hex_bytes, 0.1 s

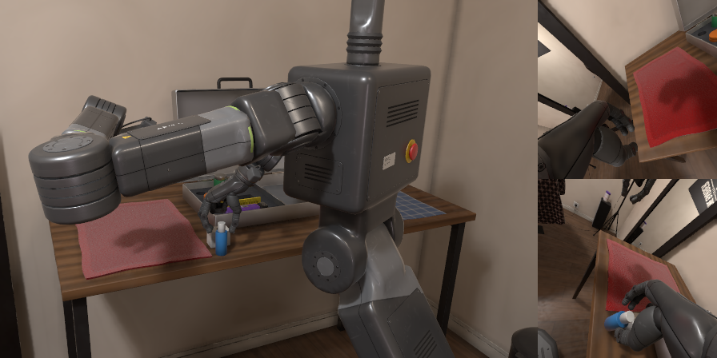R -102 486 1119, 0 100 0, -100 0 6, 40, tips 15 20 124, 24 74 125, 6 74 125, -10 40 66, -21 39 60. L -354 368 970, 0 100 0, 65 0 -76, 18, tips 15 -30 124, 23 -63 125, 6 -64 125, -10 -40 66, -21 -39 60. Base. Camera 560, 1 30 95, 100 -4 0

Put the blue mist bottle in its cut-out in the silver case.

7FC7FE844800800800974800800800800800800800800800800800800800800800800800800800800800D03800800800800800800800800800800800800800800800800800800
